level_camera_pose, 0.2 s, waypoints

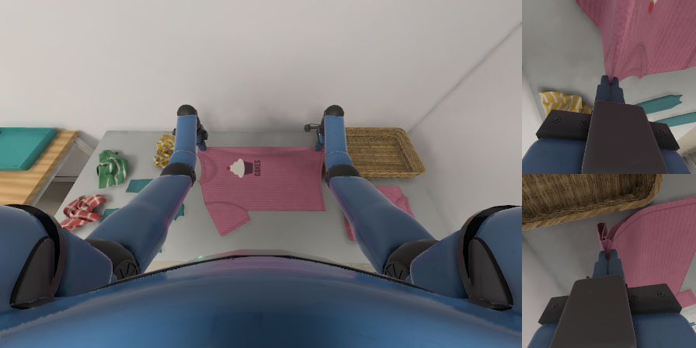R 302 725 575, 0 100 0, 0 0 -100, 6. L -304 726 577, 1 100 0, 0 0 -100, 5. Base. Head 0 60. Camera 1691, 0 87 50, 100 0 0
R575681394500600500500500400006 L424681394501600500500500400005 B500500500 E500500

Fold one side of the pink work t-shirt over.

R575679394500600500500500400005 L424679394501600500500500400000
